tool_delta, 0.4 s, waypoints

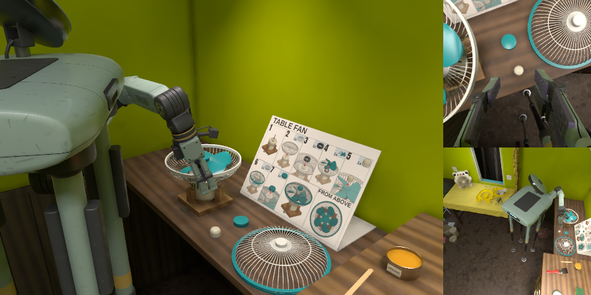R -55 482 924, 30 95 9, 28 0 -96, 53. Base. Camera 664, -1 38 92, 100 2 0

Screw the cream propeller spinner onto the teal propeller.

R478506566497501507500 B500500500
